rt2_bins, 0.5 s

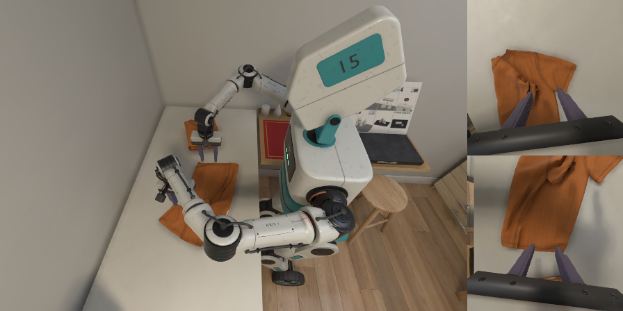R 471 -145 862, -1 0 -100, 100 4 -1, 54. L 536 106 863, -3 0 -100, 100 -9 -3, 64. Base. Camera 309 506 1675, 4 -64 -77, -100 -8 1

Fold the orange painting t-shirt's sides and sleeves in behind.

0 128 128 128 128 128 128 148 108 131 118 129 151 143 167 128 128 128
